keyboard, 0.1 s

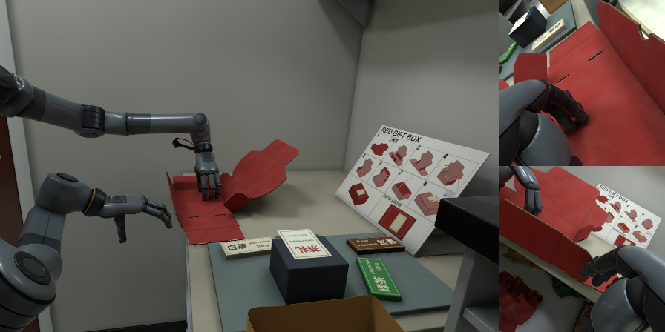R -251 394 751, 30 90 30, 87 -39 31, 96, tips 17 -13 122, 29 106 123, 6 107 125, -18 107 121. L -137 396 1034, 0 100 -1, -43 1 90, 61, tips 16 -9 123, 27 -86 125, 6 -86 124, -16 -87 121. Base. Camera 1275, 1 27 96, 100 -5 0

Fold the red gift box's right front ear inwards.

R> d10 r2 w3 q1
